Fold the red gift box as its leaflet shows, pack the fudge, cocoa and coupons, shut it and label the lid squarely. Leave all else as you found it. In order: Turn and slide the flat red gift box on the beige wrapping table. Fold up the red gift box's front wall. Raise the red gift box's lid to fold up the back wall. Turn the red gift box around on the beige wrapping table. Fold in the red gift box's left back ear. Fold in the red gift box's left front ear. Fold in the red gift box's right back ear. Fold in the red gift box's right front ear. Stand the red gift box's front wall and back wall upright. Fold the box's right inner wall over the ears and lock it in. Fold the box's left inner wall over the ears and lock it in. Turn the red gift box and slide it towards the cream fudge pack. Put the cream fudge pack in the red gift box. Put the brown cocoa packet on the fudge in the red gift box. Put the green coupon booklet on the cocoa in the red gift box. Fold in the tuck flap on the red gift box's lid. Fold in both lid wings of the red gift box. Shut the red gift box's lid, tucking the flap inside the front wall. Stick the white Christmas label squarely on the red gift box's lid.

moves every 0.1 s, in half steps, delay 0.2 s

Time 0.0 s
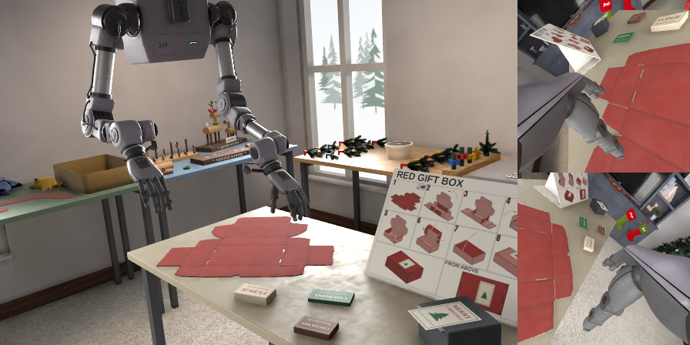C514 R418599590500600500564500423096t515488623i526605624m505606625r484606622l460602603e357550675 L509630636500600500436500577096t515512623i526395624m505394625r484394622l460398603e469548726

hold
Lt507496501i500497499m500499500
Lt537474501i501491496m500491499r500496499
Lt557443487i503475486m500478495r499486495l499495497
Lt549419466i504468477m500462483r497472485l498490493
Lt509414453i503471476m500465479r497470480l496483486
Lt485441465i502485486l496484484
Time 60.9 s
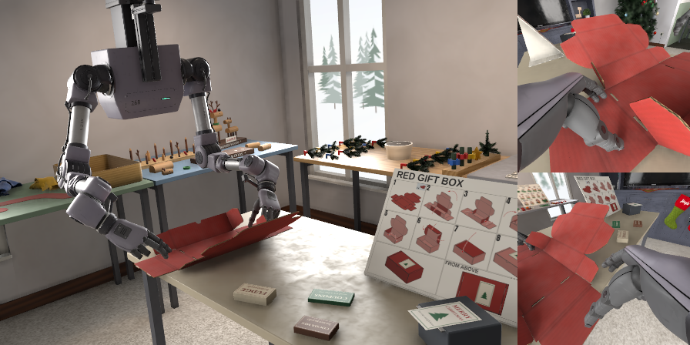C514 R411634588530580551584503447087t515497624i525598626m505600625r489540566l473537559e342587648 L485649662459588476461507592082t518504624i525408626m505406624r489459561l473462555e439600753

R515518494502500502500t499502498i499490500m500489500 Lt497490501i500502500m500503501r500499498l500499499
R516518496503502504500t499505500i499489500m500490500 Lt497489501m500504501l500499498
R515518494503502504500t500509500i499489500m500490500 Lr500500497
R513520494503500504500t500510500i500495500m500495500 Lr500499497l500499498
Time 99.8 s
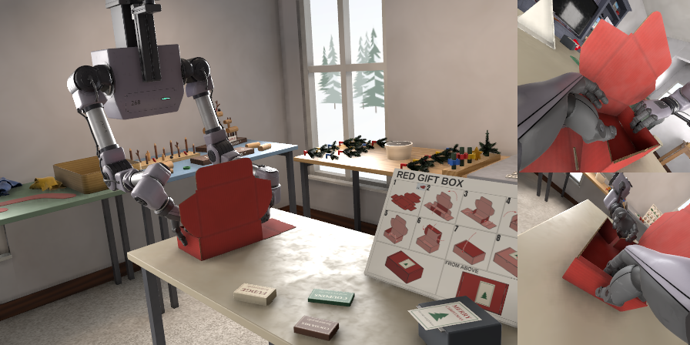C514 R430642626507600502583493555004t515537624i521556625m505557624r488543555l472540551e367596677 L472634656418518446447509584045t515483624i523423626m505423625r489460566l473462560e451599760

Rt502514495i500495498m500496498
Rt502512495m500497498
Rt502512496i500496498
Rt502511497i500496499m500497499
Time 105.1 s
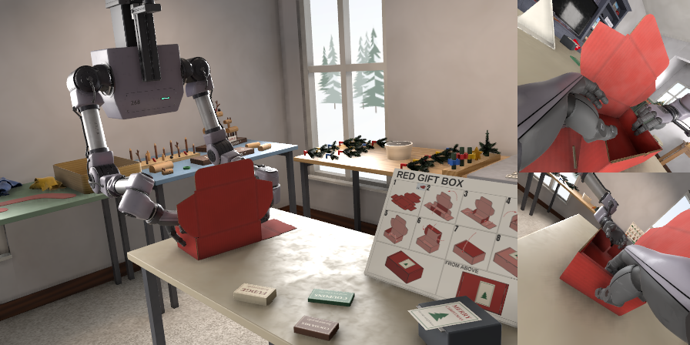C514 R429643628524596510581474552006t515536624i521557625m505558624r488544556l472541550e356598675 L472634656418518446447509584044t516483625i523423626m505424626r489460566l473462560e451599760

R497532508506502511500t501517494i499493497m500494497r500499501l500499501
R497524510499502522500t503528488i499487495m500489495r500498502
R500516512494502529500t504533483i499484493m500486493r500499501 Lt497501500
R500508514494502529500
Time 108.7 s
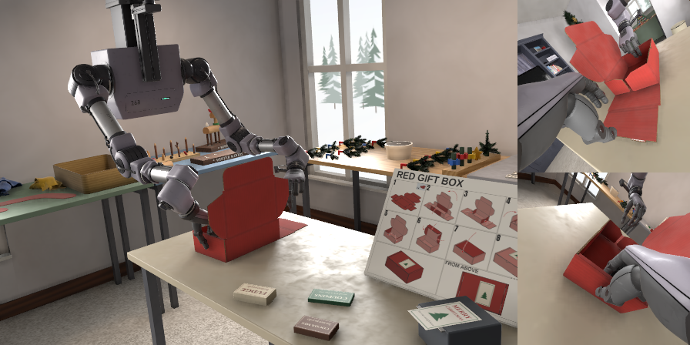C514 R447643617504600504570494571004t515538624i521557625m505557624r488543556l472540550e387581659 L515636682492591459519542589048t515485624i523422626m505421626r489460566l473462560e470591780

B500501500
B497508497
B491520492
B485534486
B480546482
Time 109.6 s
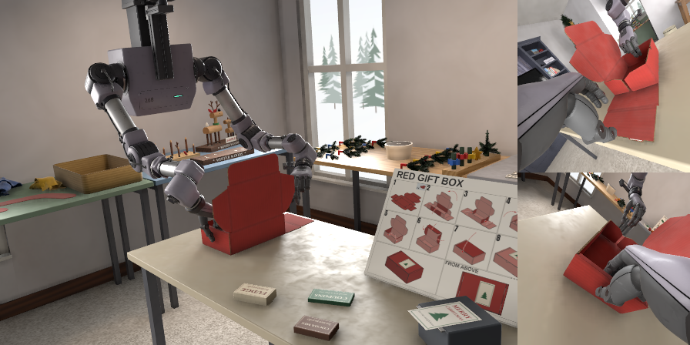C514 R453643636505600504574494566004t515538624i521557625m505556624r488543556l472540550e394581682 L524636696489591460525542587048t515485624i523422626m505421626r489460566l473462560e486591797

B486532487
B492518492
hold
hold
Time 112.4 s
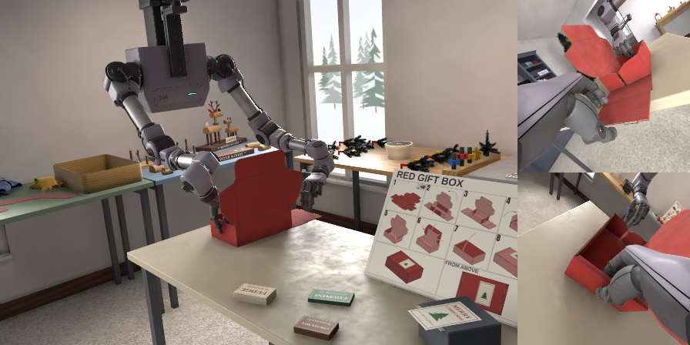C514 R457643647495600496577506563003t515538624i521557624m505556624r488543556l472540550e404581699 L534648704476585453539553576048t515485624i523422626m505421626r489460566l473462560e504587790

L467514482495522505500
L463508479500518502500
L465504481509514495500
L474502489518510485500
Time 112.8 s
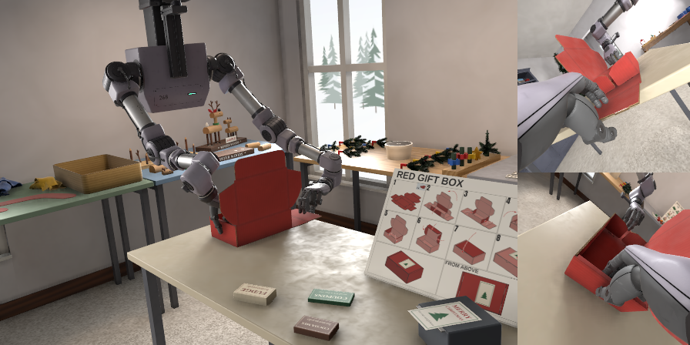C514 R457643647495600496577506563003t515538624i521557624m505556624r488543556l472540550e404581699 L529653701464580452548560564048t515485624i523422626m505421626r489460566l473462560e507582775

R498504502 L483500496526504480500
L492494497529500478500
L494494497529500476500t501499500
L494494497529500476500t501498500
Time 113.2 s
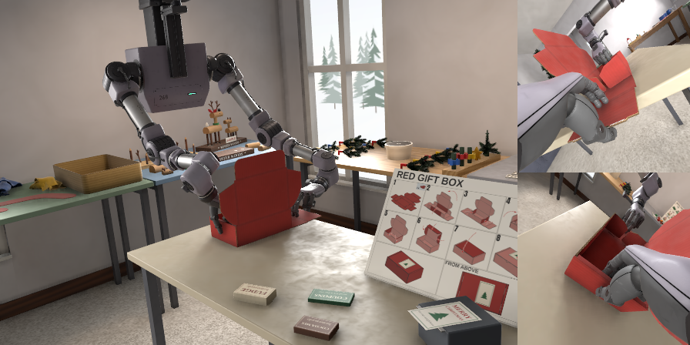C514 R457643647495600496577506563003t515538624i521556624m505556623r488543556l472540550e404581699 L525653699471589466558545568049t514486624i523422626m505421625r489460566l473462560e500588780

L494496497529500476500
L491496495529498476500m500502500
L491496495531498476500t501497500
Rt505534482i499485494m500490496 L491498495531500476500t500498500i500501500m500500501
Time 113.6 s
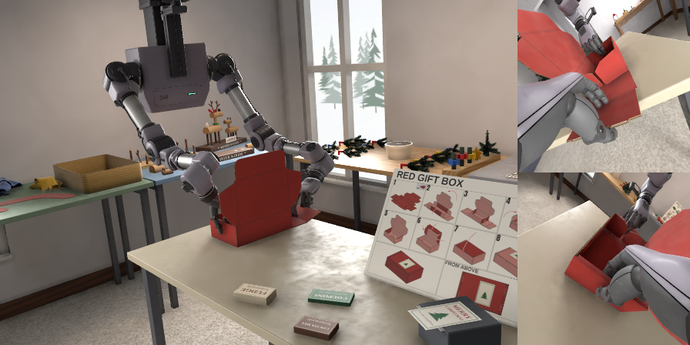C514 R457643647495600496577506563003t515538624i521556624m505556623r488543556l472540550e404581699 L524651699487598484564520574050t515486624i523422626m505420625r489460566l473462560e493592779

L489498493531500476500t500494500i500503500m500502501r500500499l500500499
L489498493531498476500t500489499i500505499m500504500r500500497l500500497
L487498494533498475500t500491499i500504499m500502500
L487498494533500475500m500502500r500500497l500500497
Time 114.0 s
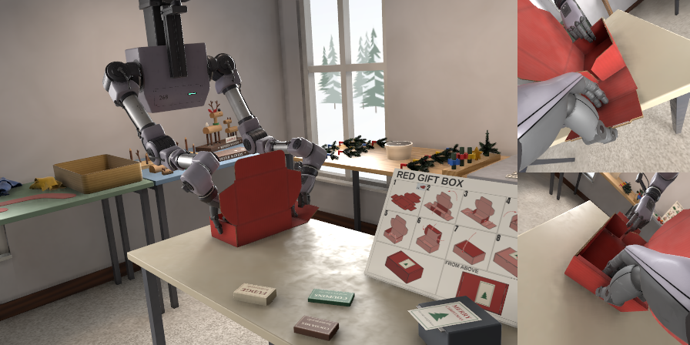C514 R457643647495600496577507563004t515538624i521557625m505556624r488543556l472540550e404581699 L524648698505600504564494576049t515486624i523423626m505421624r489460566l473462559e485593770

L485498492531500478500t500496500i500501500r500500497l500500498
L485496490530500480500t500498500i500499500m500501500r500500497l500500498
L486494490511502494500t499499501i500498501m500500501r500499498l500499498
L489494491487502512500t500499500l500499499
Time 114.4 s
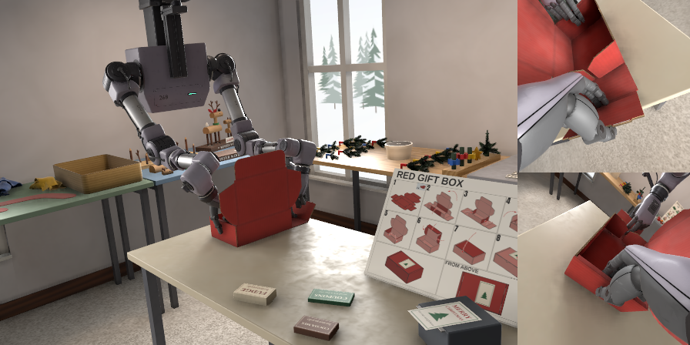C514 R457643647495600496577507563004t515538624i521557625m505556624r488543556l472540550e404581699 L522647697521595525560468573045t515484624i523426625m505422624r489460562l473462556e476591759

L494494497475500522500t500499500i500496500r500500506l500500505
L494494497469500524500r500501506
L493494495469500526500
L493496495469500526500
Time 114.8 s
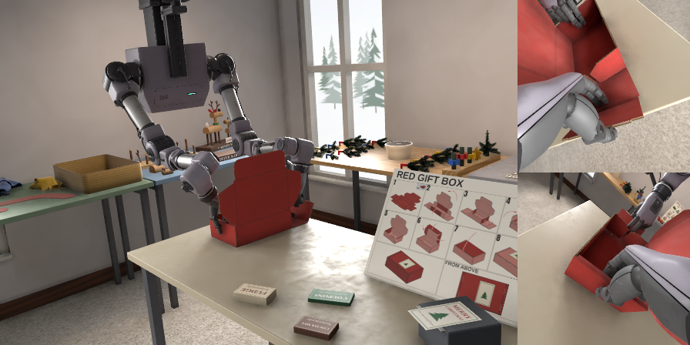C514 R456643647495600496577507563004t515538624i521556625m505556624r488543556l472540550e404581699 L520645695514598516563479575049t515487624i523423625m505422625r489460564l473462557e480593765

L495500497469500526500t501496500
L496502499469502526500t501495500
L496504503469502526500t501495500
L496502503469502526500t501496500
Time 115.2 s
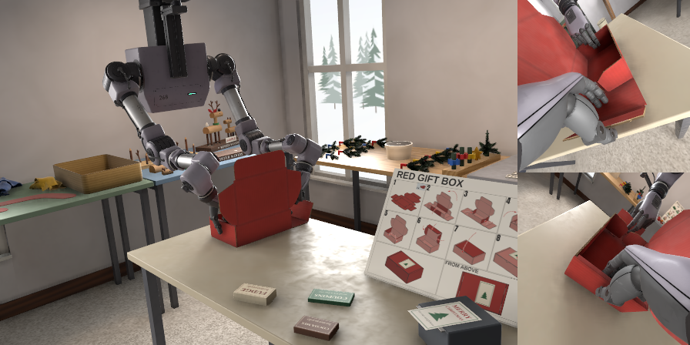C514 R456643647495600496577507563004t515538624i521556625m505556624r488543556l472540550e404581699 L519644693495600494564508576050t515487624i523422625m505422625r489460566l473462560e487593773

L496484503471500524500
L492460497475500522500
L480438489480502519500t500499501
L471426482484506514500
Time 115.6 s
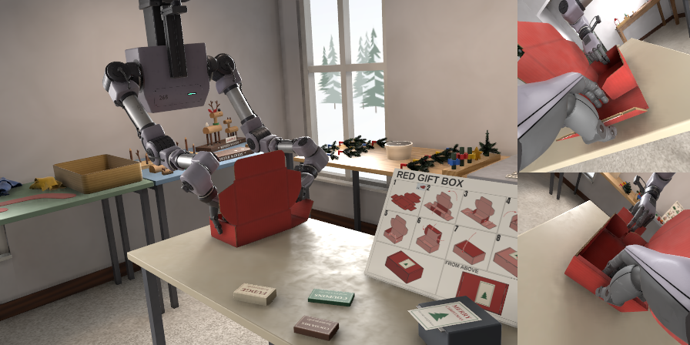C514 R456643647495600496577507563004t515538624i521556625m505556624r488543556l472540550e404581699 L517643692479595476562532572047t515483624i523422625m505422625r489460566l473462560e492592779

L462424473485508512500
L456432470486508514500
L444446461482508519500t500495499
L444464459481508521500
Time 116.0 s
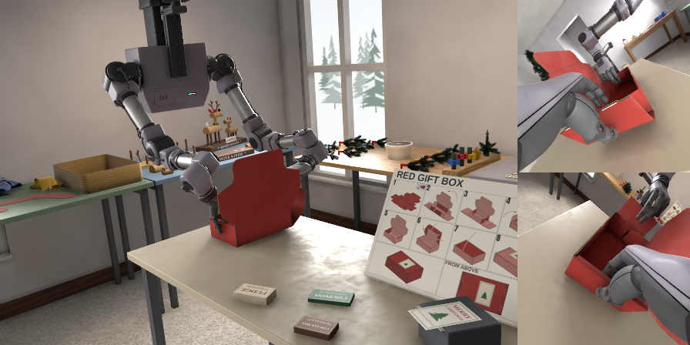C514 R456643647495600496577507563004t515538624i521556624m505556624r488543556l472540550e404581699 L510626688467587464560549563050t515487625i523422625m505422625r489460566l473462560e493592781

Rt505535481m500491497 L485482490479502521500t501492499
L537494531480496519500
L573506559484488514500t501490499r500500499
L577510558487484512500t501491499
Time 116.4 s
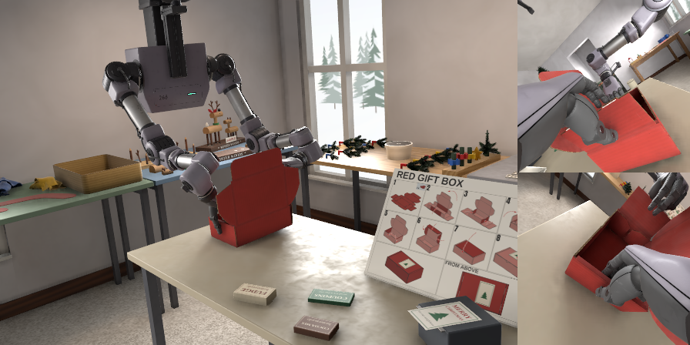C514 R456643647495600496577507563004t515538624i521556625m505556624r488543556l472540550e404581699 L503619683454576454554565553052t515488625i523421625m505422625r489460567l473462560e495591782

L572516555491482509500
L570522555493482507500t500499500
L572528557493482505500t499504500
L568530553493484505500t499505500
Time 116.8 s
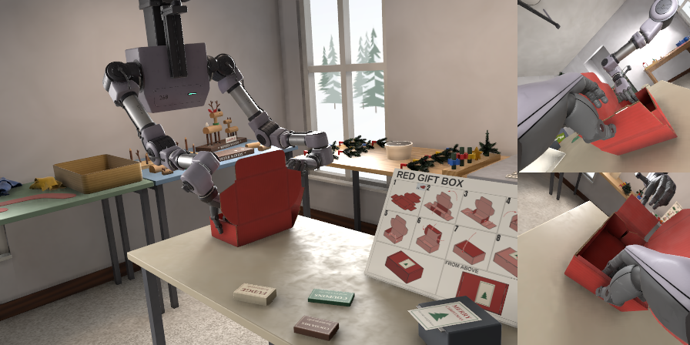C514 R457643647495600496577506563004t515538624i521557625m505556624r488543556l472540550e404581699 L517620693454569444544573553043t516480624i523421625m505422625r489460566l473462560e503588791

L543522533497490505500
L516508512
Lt500501501
hold
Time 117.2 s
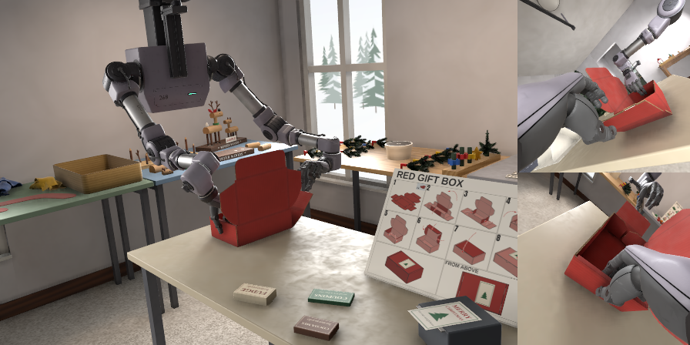C514 R457643647495600496577506563004t515538624i521557625m505556624r488543556l472540550e404581699 L531626703458564436535577554047t515484624i523421625m505422625r489460566l473462560e509584797

L498504502t500502500i500499500m500499500
L505526520500498498500t500504500i500497500m500497500
L511552539
L503562534500498500500t500502500m500498500
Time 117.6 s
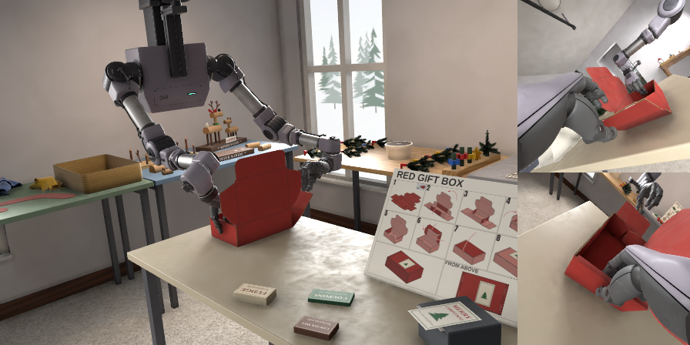C514 R457643647495600496577506563004t515538624i521557625m505556624r488543556l472540550e404581699 L532628704459564436535577554051t515486624i523420625m505420625r489460566l473462560e509584797

L488560514m500499500
L470530488502502500500
L459494469502508498500
L452464456504512497500
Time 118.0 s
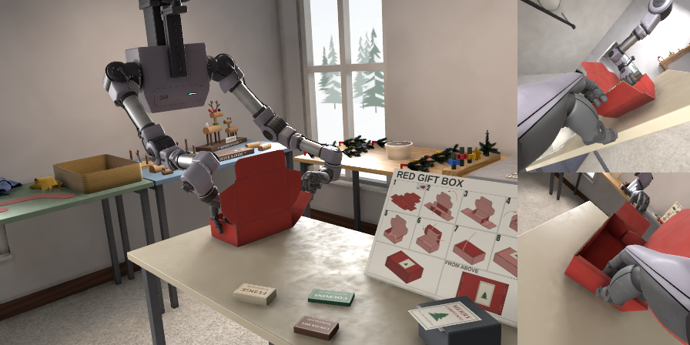C514 R457643647495600496577506563004t515538624i521557625m505556624r488543556l472540550e404581699 L530639708459564435535577554054t515488624i524419625m505419625r489460566l473462560e508585793

L443450451506514497500
L438450446504516497500
L434462442502518500500
L438478444498518502500m500499500
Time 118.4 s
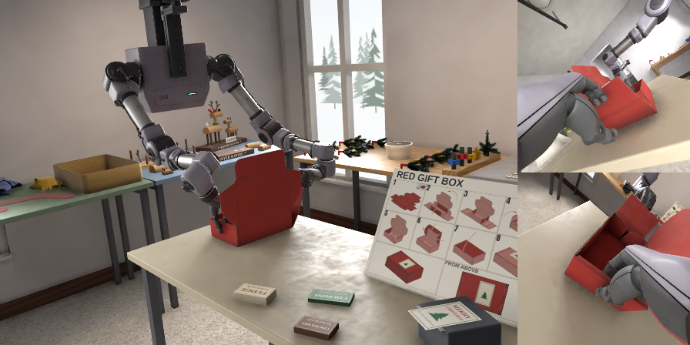C514 R457643647495600496577506563004t515538624i521557625m505556624r488543556l472540550e404581699 L518630698454567442542574552054t515488624i524419625m505419625r489460566l473462560e502588793

L445492449496516503500
L452502456496514503500i500498500
L457510463496512503500i500498501
L468528474493506507500
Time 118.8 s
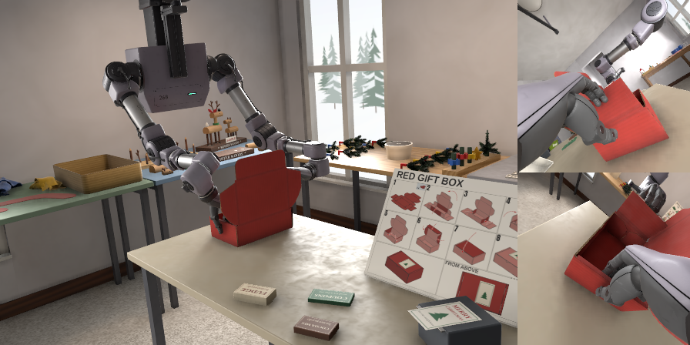C514 R457643647495600496577506563004t515538624i521557625m505556624r488543556l472540550e404581699 L506627687446565447547576546054t515488624i524420625m505418625r489460566l473462560e497590781

L482542488488502514500
L494532497491500511500i500499500
hold
Li500502499m500502500
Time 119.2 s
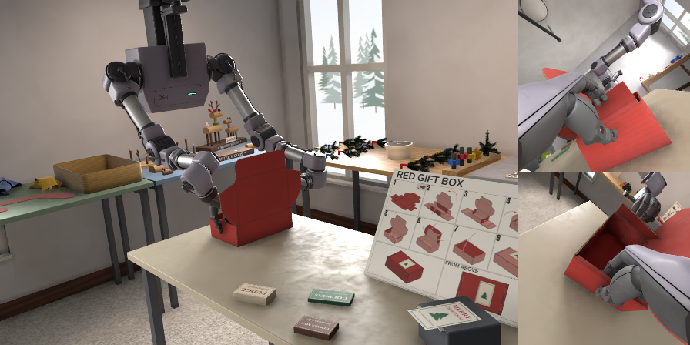C514 R457643647495600496577506563004t515538624i521557625m505556624r488543556l472540550e404581699 L501633684440557444542582539057t515488624i524416626m505416625r489460566l473462560e497588772

Lm500503500
L498502500502500498500
L494502497511500488500i500502500m500504500
L487500492521500477500
L485496490527500472500i500501500m500504500
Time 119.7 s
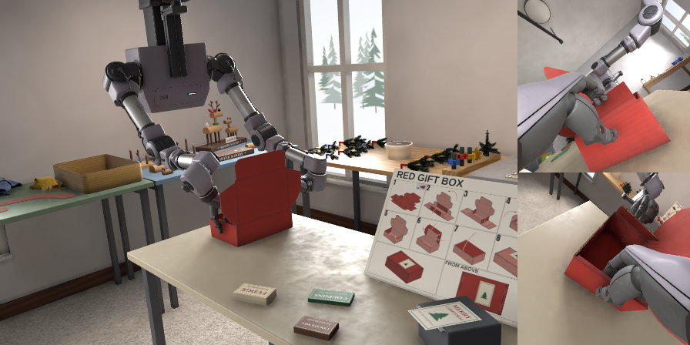C514 R457643647495600496577506563004t515538624i521557625m505556624r488543556l472540550e404581699 L501633683441558445543581539056t515488624i524418625m505416625r489460566l473462560e496589772

L485496490527498472500
L486502490527498472500i500499500
L486508490527500472500m500499500
L491510491528500470500m500498501
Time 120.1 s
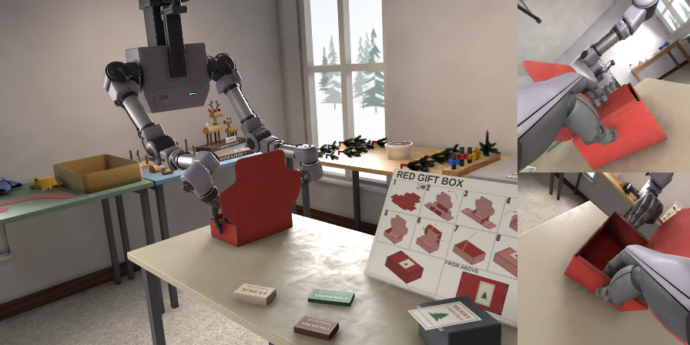C514 R457643647495600496577506563004t515538624i521557625m505556624r488543556l472540550e404581699 L499633682454578457557563553053t515488624i524419625m505421625r489460566l473462560e489593775

L491512493528500470500
L491514493527500472500
L491516493527500472500m500499500
L491518493528500470500m500499500
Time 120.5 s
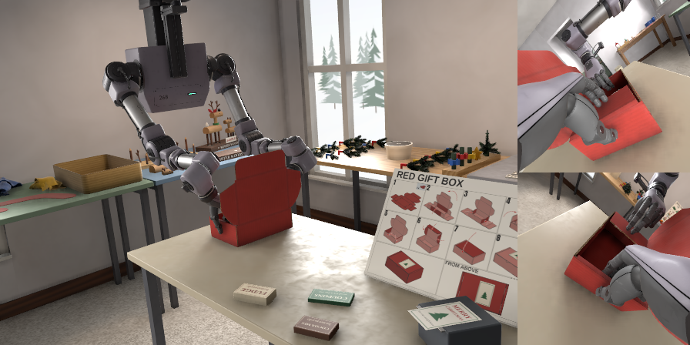C514 R457643647495600496577506563004t515538624i521557625m505556624r488543556l472540550e404581699 L498636681472592473568539563055t515488624i524418625m505419625r489460566l473462560e480594769

L491518495527500472500
L495512497518500481500
L498506500
hold
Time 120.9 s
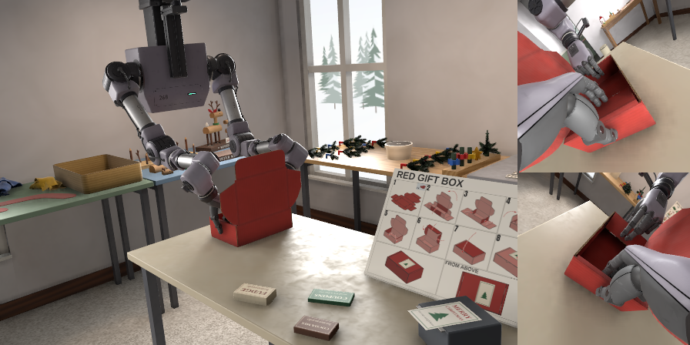C514 R457643647495600496577506563004t515538624i521557625m505556624r488543556l472540550e404581699 L497639680490599491572513568056t515489624i524418625m505418625r489460566l473462560e472593761

hold
hold
L501506504505504493500t500497500i500503500
L501510508511508488500t500495500i500505500
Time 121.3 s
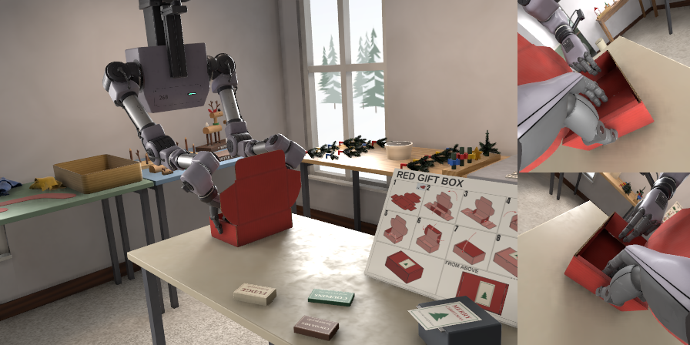C514 R457643647495600496577506563004t515538624i521557625m505556624r488543556l472540550e404581699 L497640680492599492573511568056t515489624i524418625m505417625r489460566l473462560e472593761

L501508508511510490500t500495500
L503506508507506495500t501500500i500499500
L505504507500504500500t501496500i500502500m500502500l500500499
L505502507495502505500t501494499i500503500m500504499r500500498l500500498
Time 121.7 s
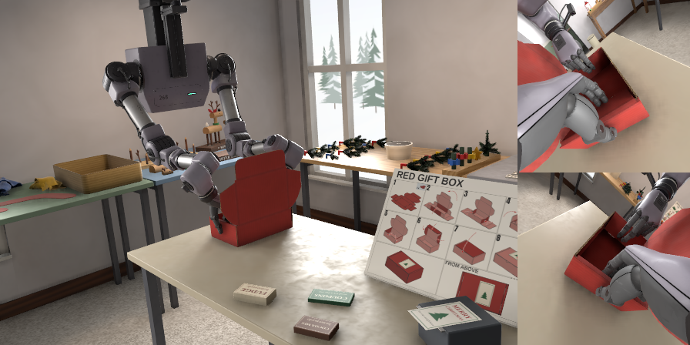C514 R457643647495600496577506563004t515538624i521557625m505556624r488543556l472540550e404581699 L498641681498600498577502564051t515485624i523420625m505417625r489460566l473462560e470592758

L505502507493500509500t500494499i500504500r500500497l500500497
L505500505493500509500t500495500i500505500m500505500r500500497
L507500505489500512500t500496500i500506500m500504500r500500497l500500498
L507502505488500514500t500496500m500504500r500499498
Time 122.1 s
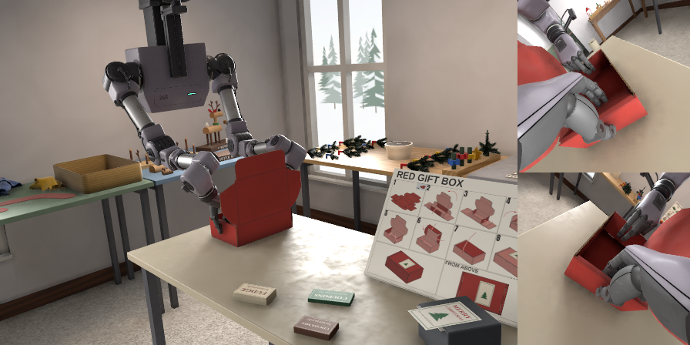C514 R457643647495600496577506563004t515538624i521557625m505556624r488543556l472540550e404581699 L498641682493600494577509563045t515480624i523421625m505420625r489460563l473462557e473593761

L507502507483500521500t500495499i500505499m500504499
Rt506535481m500490496 L505502507479500525500i500506499m500504499l500499499
L505502507476500530500t500496500r500500499
L505502503478500529500i500505500
